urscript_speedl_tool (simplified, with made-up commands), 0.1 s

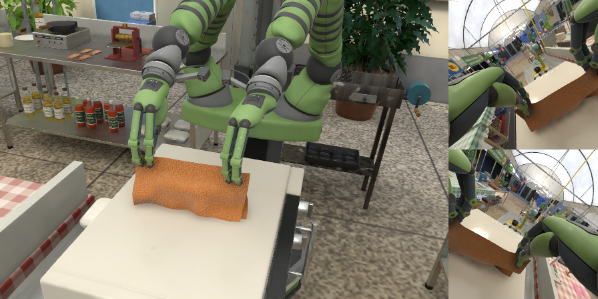R -126 365 611, -8 93 -35, -21 -36 -91, 2, tips 14 28 147, 23 45 144, 5 46 144. L 38 366 566, -11 93 -35, 29 36 89, 1, tips 15 -31 146, 24 -46 144, 6 -46 144. Camera 722, 2 48 87, 100 -5 0

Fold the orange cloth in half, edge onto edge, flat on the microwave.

right: speedl(in_tool([0.000, -0.091, 0.021, -0.12, 0.07, 0.00]), a=5)
right: rq_move(255)
right: set_thumb([0.000, 0.000, 0.000])
right: set_index([0.000, 0.000, 0.000])
right: set_middle([0.000, 0.000, 0.000])
left: speedl(in_tool([0.004, 0.094, 0.014, 0.10, -0.01, -0.06]), a=5)
left: rq_move(255)
left: set_thumb([0.000, 0.000, 0.000])
left: set_index([0.000, 0.000, 0.000])
left: set_middle([0.000, 0.000, 0.000])
